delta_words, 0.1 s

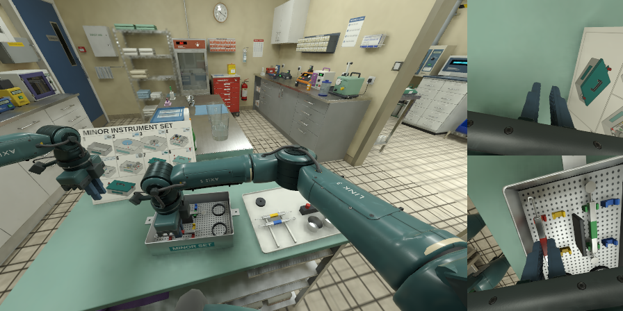R -162 443 257, 0 100 1, -11 -1 99, 9. L -446 393 357, 0 100 1, -11 -1 99, 16. Base. Camera 517, 0 56 83, 100 0 0

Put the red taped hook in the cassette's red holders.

R right 1 down 16 tipaway 0 close 9 L right 0
